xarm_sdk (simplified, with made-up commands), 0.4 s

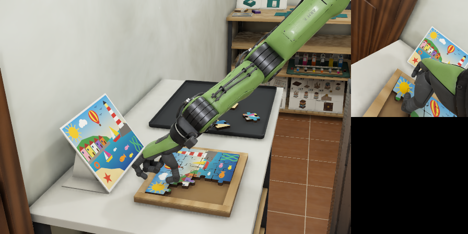R 460 -612 35, 3 -4 -100, 4 -100 4, 30, tips 16 16 108, 16 79 108, 7 43 74, -10 40 66. Base. Camera 1320 -271 623, -87 -29 -40, -30 95 -3
arm.set_servo_cartesian([460.2, -612.1, 34.8, 177.9, -1.5, 2.2])
arm.set_gripper_position(270)
arm.move_thumb(15.7, 15.6, 107.6)
arm.move_index(15.8, 78.8, 108.1)
arm.move_middle(6.6, 43.4, 73.8)
arm.move_ring(-10.4, 40.2, 65.7)
base.move(0.0, 0.0, 0.0)

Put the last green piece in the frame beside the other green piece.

arm.set_servo_cartesian([470.6, -645.6, 46.2, 167.9, -2.7, 22.9])
arm.set_gripper_position(275)
arm.move_thumb(15.6, 16.2, 107.5)
arm.move_index(15.7, 78.8, 108.2)
arm.move_middle(6.6, 43.6, 73.6)
arm.move_ring(-9.6, 40.8, 65.1)
